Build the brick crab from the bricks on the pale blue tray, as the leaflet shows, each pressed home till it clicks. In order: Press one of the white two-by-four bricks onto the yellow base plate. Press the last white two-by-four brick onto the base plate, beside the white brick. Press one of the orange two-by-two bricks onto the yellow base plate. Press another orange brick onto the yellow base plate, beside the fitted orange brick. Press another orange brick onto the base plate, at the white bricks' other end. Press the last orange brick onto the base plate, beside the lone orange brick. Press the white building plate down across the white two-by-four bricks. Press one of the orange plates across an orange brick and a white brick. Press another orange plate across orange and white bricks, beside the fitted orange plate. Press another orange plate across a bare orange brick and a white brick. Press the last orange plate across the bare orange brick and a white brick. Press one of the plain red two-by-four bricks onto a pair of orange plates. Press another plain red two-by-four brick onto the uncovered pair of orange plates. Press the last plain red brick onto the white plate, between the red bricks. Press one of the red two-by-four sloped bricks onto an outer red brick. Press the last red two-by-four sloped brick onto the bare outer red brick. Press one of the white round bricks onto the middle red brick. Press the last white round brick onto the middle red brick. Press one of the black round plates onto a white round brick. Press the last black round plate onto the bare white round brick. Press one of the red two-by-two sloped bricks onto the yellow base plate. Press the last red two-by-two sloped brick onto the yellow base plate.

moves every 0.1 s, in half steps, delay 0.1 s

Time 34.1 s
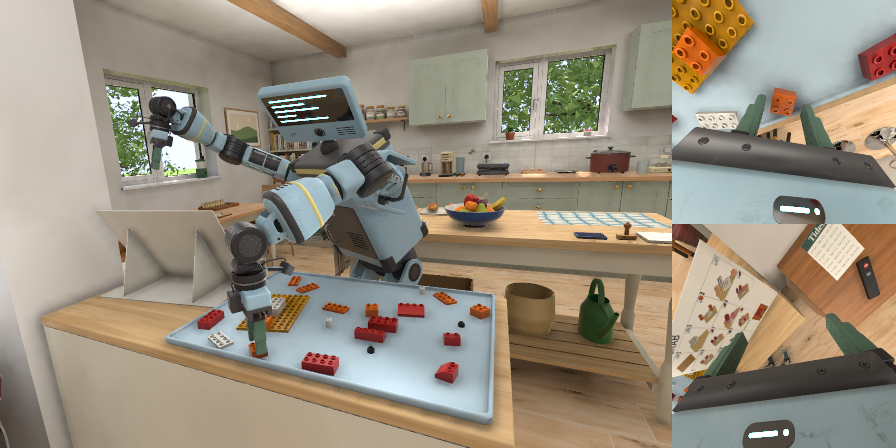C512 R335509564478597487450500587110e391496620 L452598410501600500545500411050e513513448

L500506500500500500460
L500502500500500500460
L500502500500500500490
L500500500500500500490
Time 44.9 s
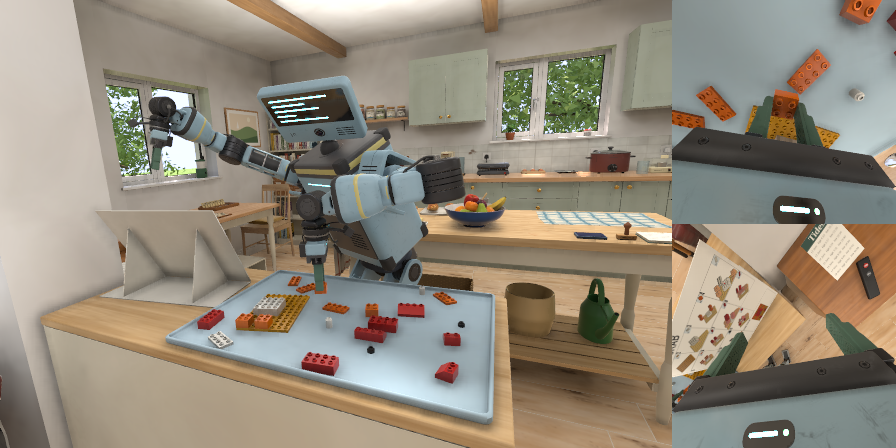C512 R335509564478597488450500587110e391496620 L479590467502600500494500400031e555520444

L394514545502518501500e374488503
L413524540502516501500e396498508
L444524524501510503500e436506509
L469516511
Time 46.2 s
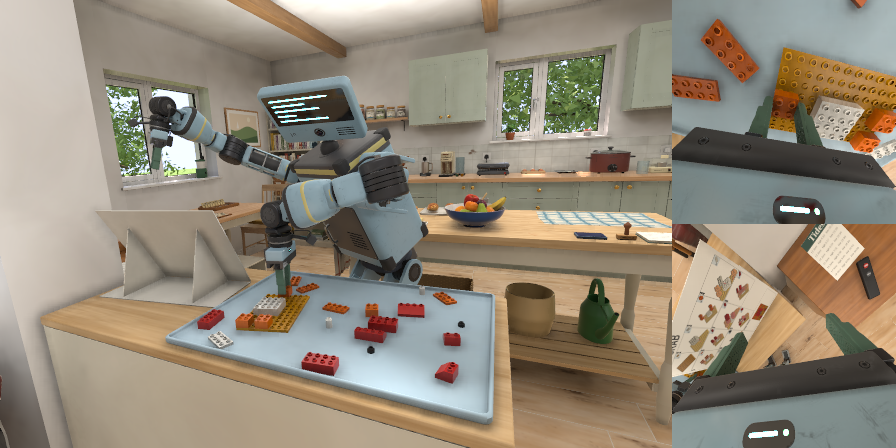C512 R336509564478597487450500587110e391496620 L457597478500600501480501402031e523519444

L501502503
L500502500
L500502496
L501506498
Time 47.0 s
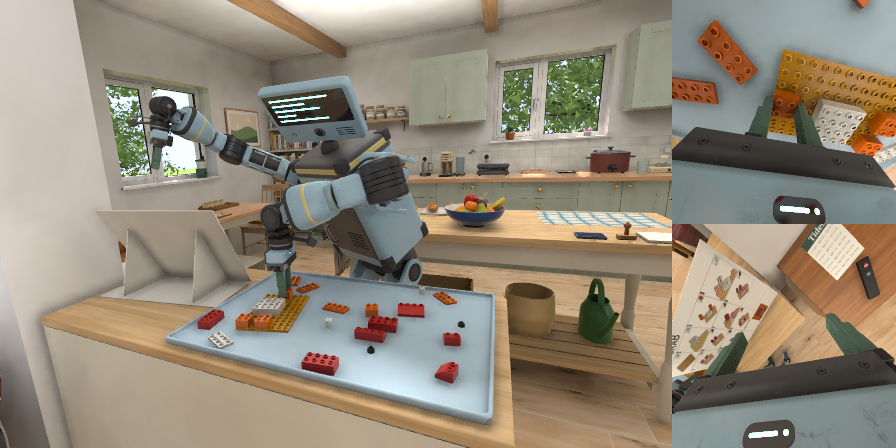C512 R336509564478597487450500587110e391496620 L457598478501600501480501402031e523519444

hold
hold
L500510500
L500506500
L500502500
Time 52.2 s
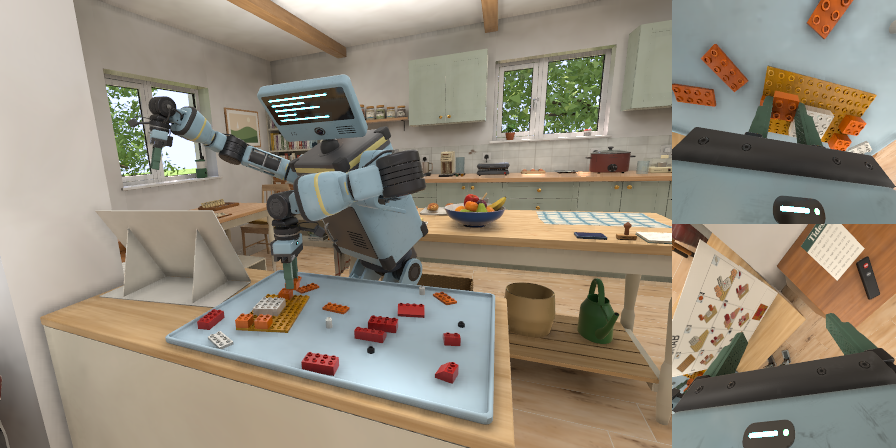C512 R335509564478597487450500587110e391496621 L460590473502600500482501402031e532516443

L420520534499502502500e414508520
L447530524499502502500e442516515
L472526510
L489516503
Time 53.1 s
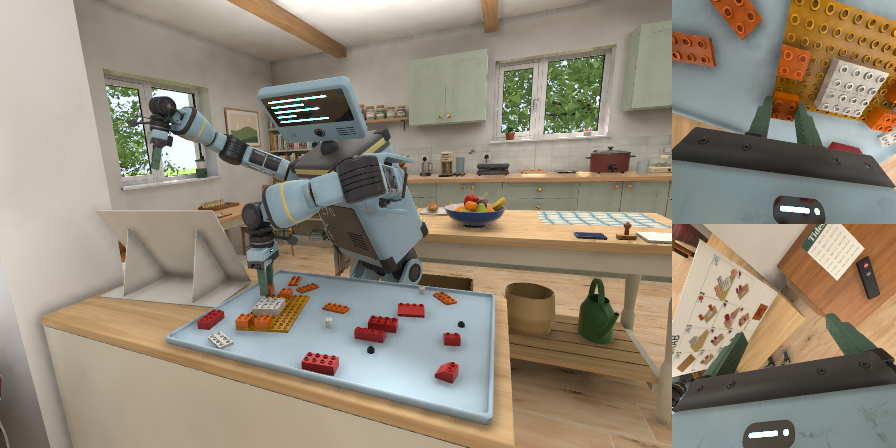C512 R336509564478597487450500587110e391496620 L444597480501600500480500402031e511518448

L506506501502500501500
L506510501
L504512500
L502508501
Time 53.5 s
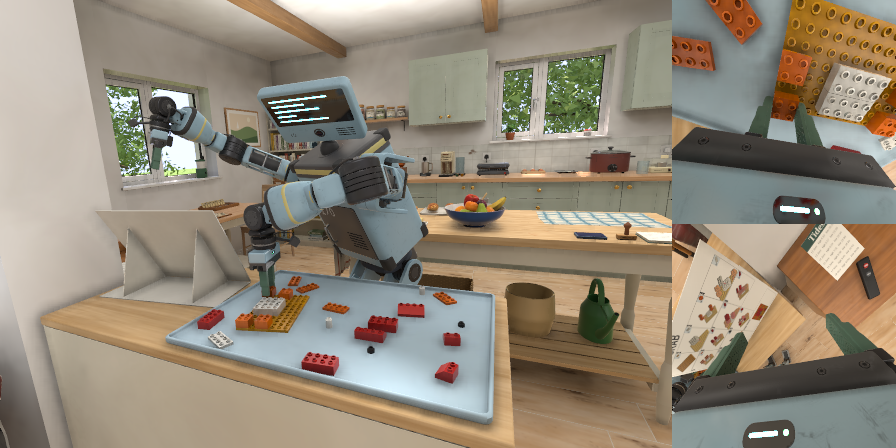C512 R336509564478597487450500587110e391496620 L446598480500600501480501402031e512519448

L499502502
L500502500
L499502497
L499506497
L500512500
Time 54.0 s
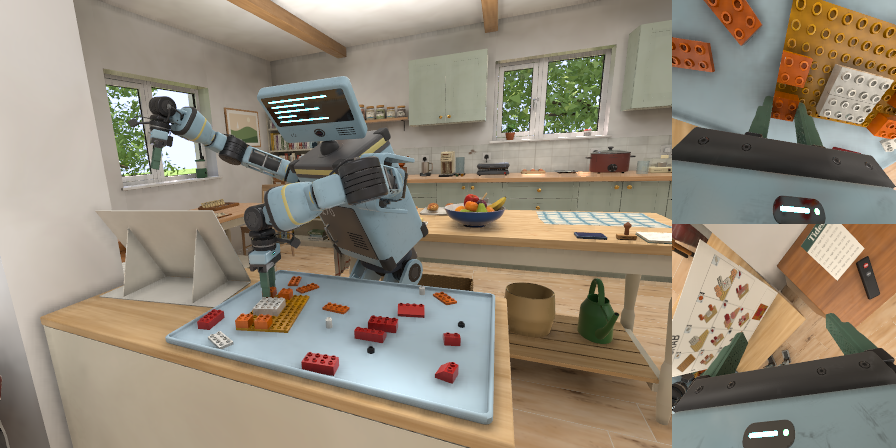C512 R336509564478597487450500587110e391496620 L446598480501600501480501402031e512519448

L500518500
L500522500
L500518500
hold
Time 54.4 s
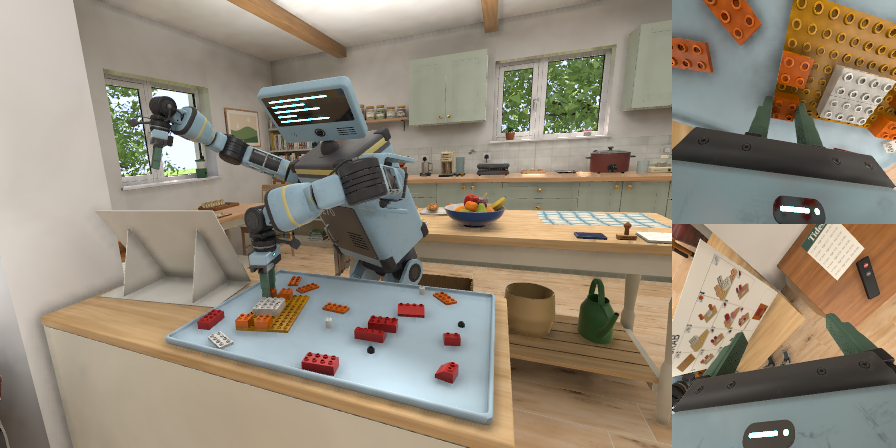C512 R336508565478597487450500587110e391496620 L446599480500600501480501402031e511519448

hold
L500512500
L500506500
L500504500
L500502500500500500514
L500502500500500500508
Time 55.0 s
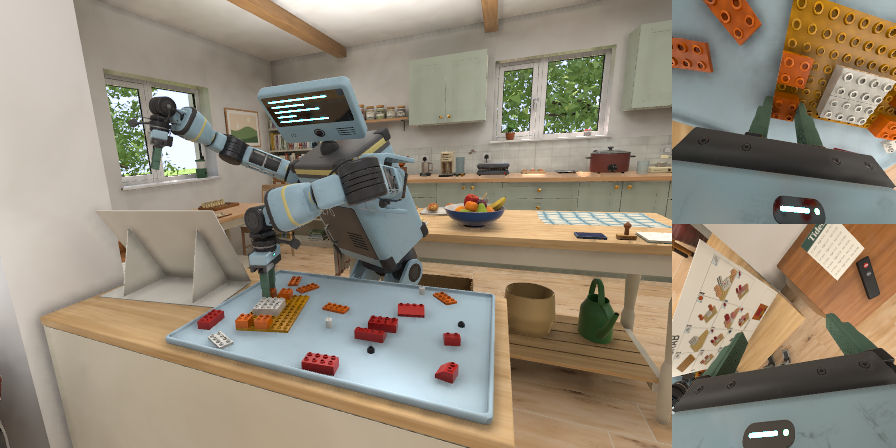C512 R336509564478597487450500587110e391496620 L446599480500600501480501402031e512519448

hold
hold
L500496500
L500488500
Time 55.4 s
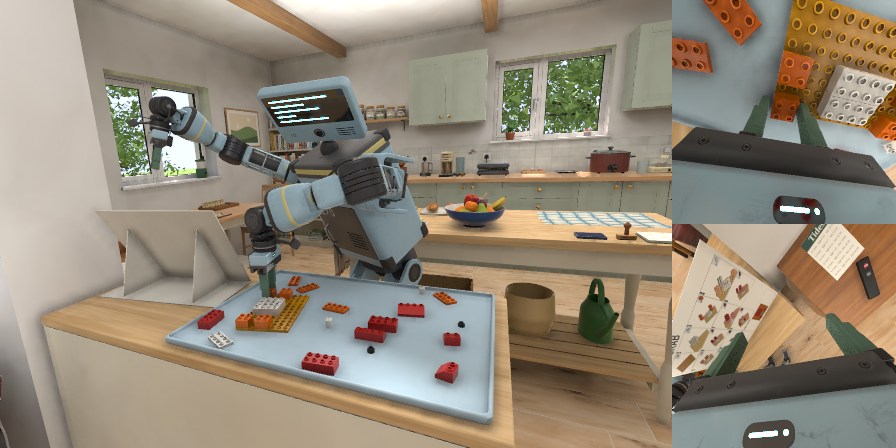C512 R335509564478597487450500587110e391496620 L446600480500600501480501402039e511519448

L500474500
L500452500e509480500
L500432500e513474500
L500424500e512466502
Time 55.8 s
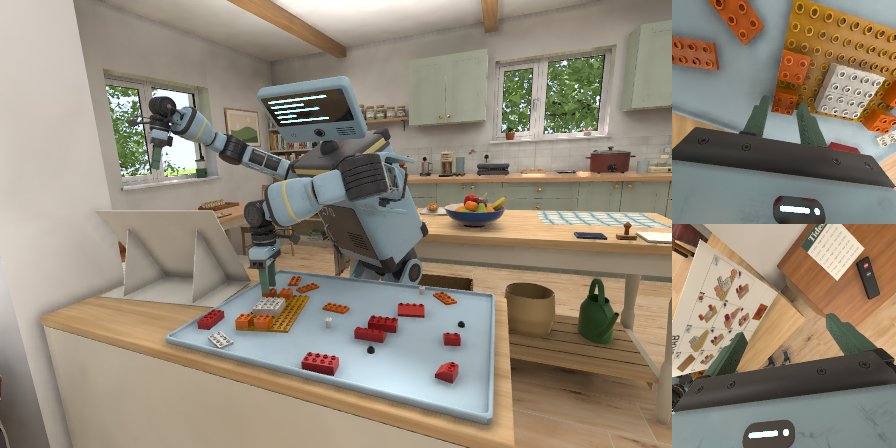C512 R336509564478597487450500587110e391496620 L446594480500600501480501402039e513516448

L502424501501500498533e512464504
L500420500e514466503
L503422499e509472505
L500420500
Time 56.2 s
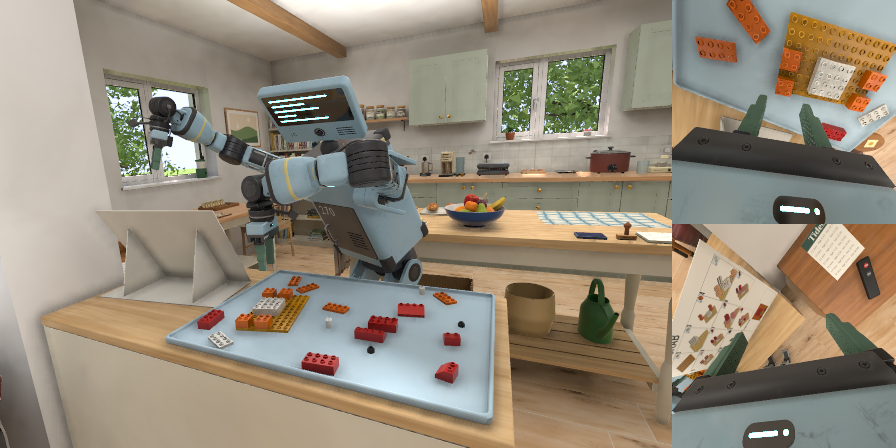C512 R335509564478597487450500587110e391496620 L446577480501600501480501402054e515509448

L500424500
L500424500
L500422500e504472509
L502422501
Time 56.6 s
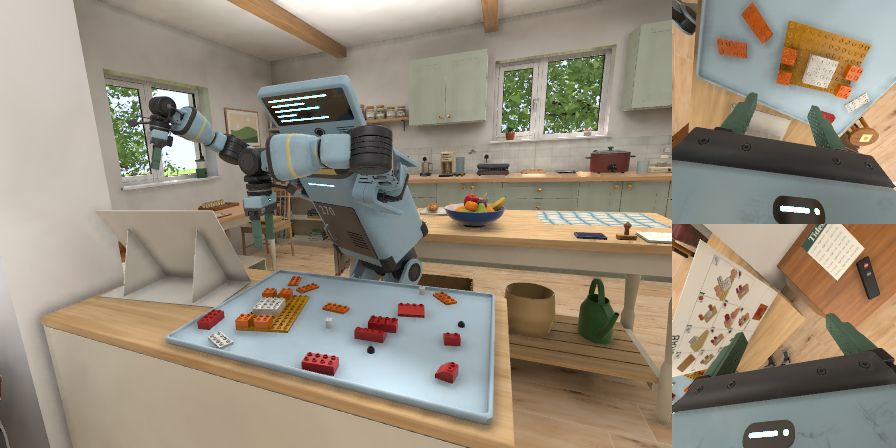C512 R336509564478597487450500587110e391496621 L446559480500600501481501402072e517501450

L502428501
L499446502
L499468502
L500490500
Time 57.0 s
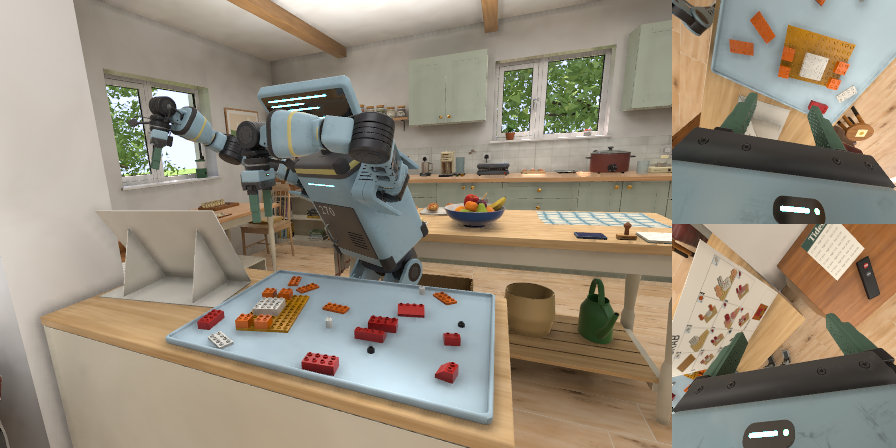C512 R336509564478597487450500587110e391496621 L446544480500600501481501402072e518495452

L499504497
L501510498
L500508500
hold
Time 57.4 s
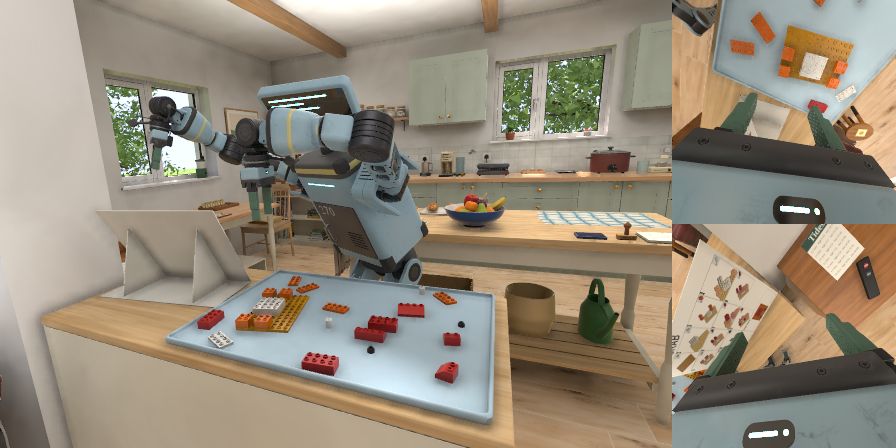C512 R336509564478597487450500587110e391496621 L446544480501600501480501402072e518495453

hold
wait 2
L501500498
L504500497502498501500
L506500497502494501500
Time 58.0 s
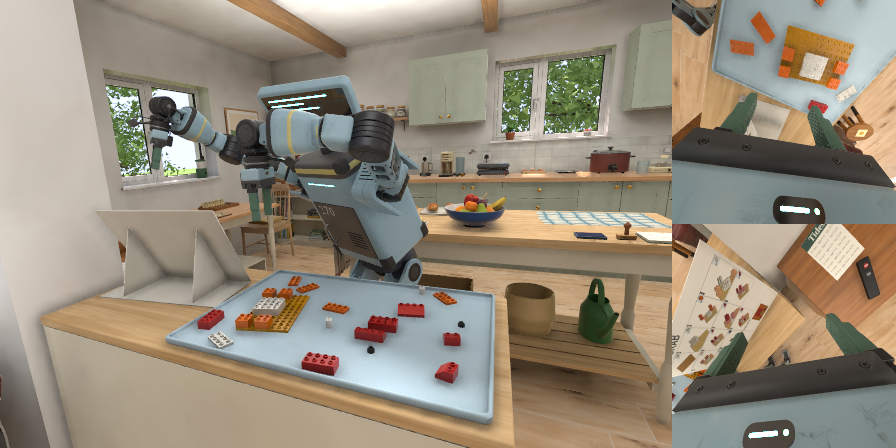C512 R335509564478597487450500587110e391496621 L446544480501600501481501402072e518495453

L509500496504490502500
L511500492504488500500e517496498
L512500490507486499500e522492498
L515500490509482500500e526492498
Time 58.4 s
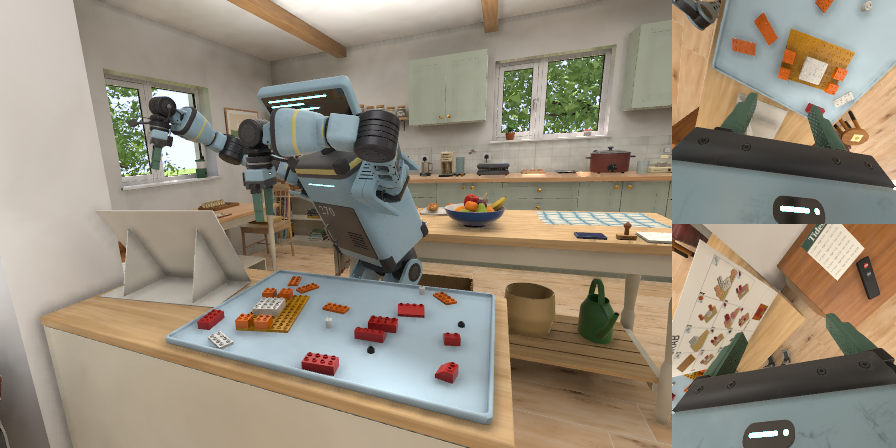C512 R336509564478597487450500587110e391496621 L448544478500600505490505401072e522495452

L519500490508480502500e531492496
L519502490510478503500e536492497
L520498488514474503500e539490498
L523500487515472501500e542496498
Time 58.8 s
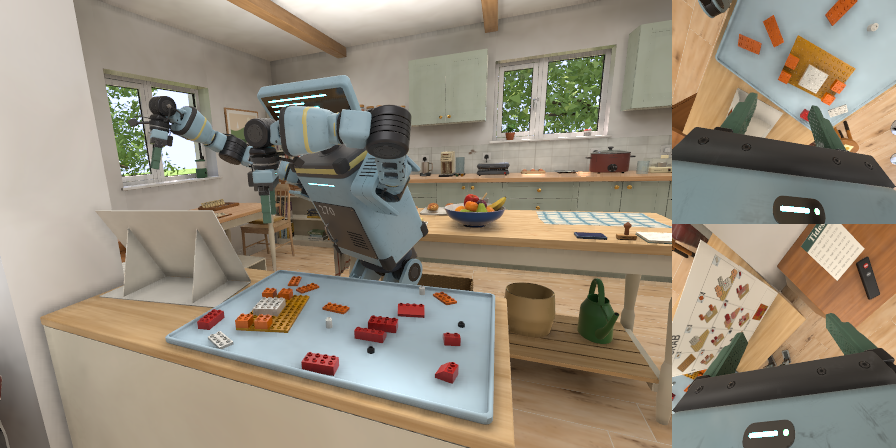C512 R336509564478597487450500587110e391496621 L452544476497599511504512401072e527493451

L524498488517470502500e545498497
L524500490519466503500e549498497
L524498490522464505500e553500499
L524498490525462504500e556502501
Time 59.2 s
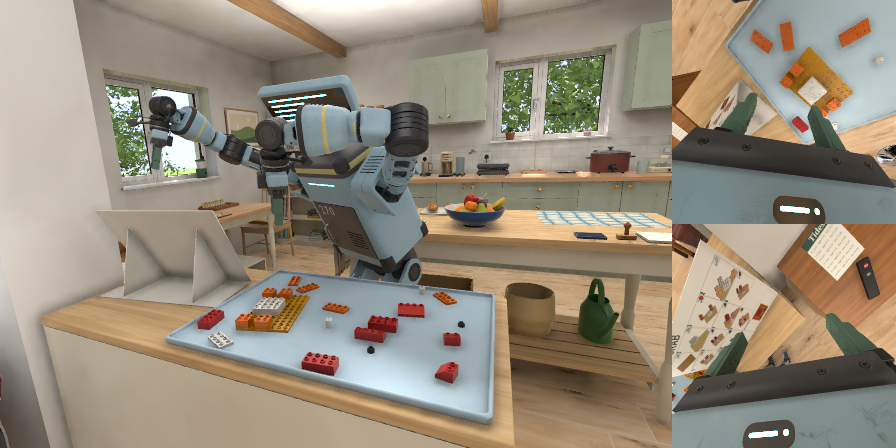C512 R336508564478597487450500587110e391496621 L457544473491597523528525407072e537492451

L524496490528458503500e558506502
L523494492531456505500e561510501
L519494494536456505500e563514502
L516492495538454505500e560520503
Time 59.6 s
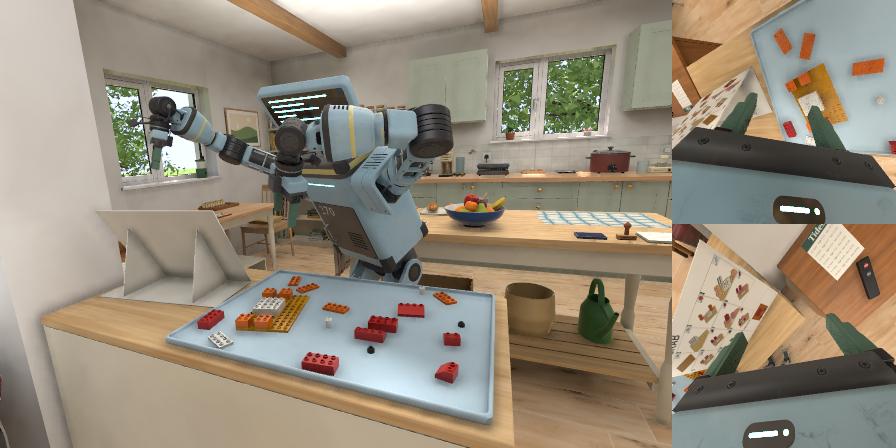C512 R336508564478597487450500587110e391496621 L462543471477589539553545429072e550494451

L514492494543452505500e563530502
L510490494545452506500e560534503
L507488495549452506500e559538504
L504488497554452506500e556544505
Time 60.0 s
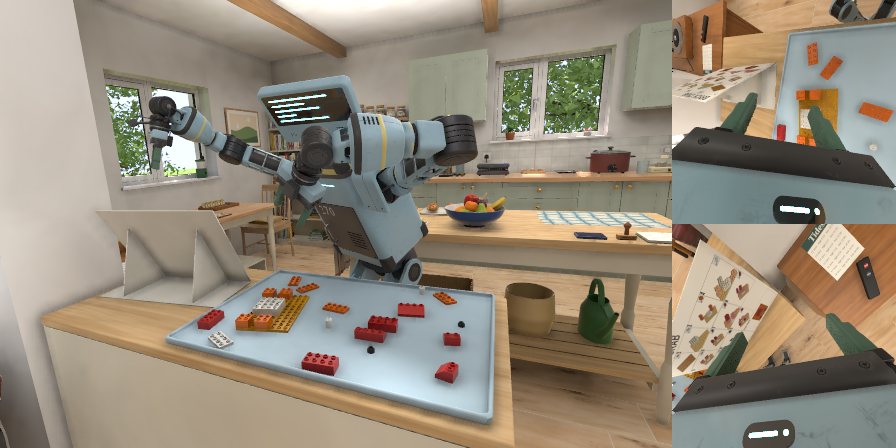C512 R336509564478597487450500587110e391496621 L464541470456572554570564470072e564499451

L500486496559454504500e552550505
L497484494563456504500e546558504
L492484494567458502500e541564504
L489486494572462502500e532570504
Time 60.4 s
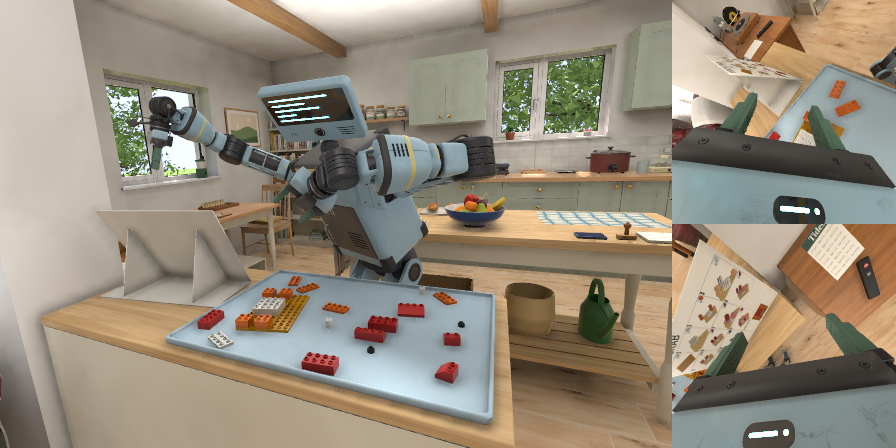C512 R336509564478597487450500587110e391496621 L464537468433544561569568527072e575510452

L486488492575466499500e523572503
L480488494578470499500e515576501
L479492498573476498500e509576505
Re500502500 L483502507548490508500e499570502
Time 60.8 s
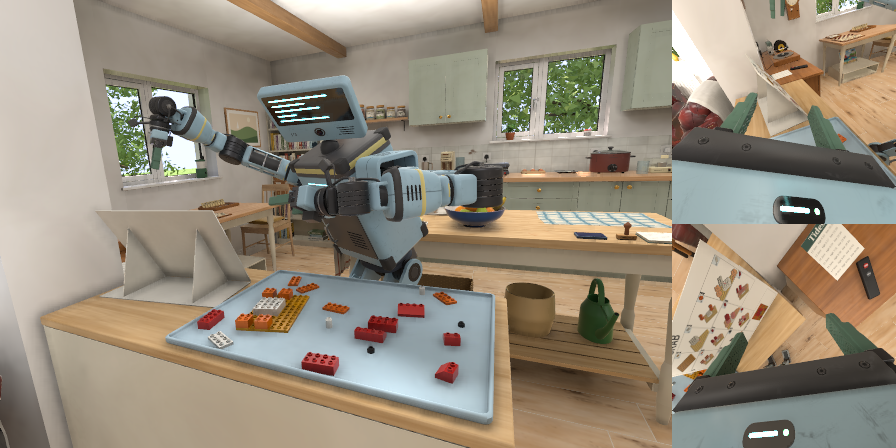C512 R336508564478597487450500587110e391496621 L461535467418509557556537574072e581526453

L493508521504506522500e488562498
L502510535467518537500e482550495
L506518540450522543500e480540494
L507518542445524548500e471532491
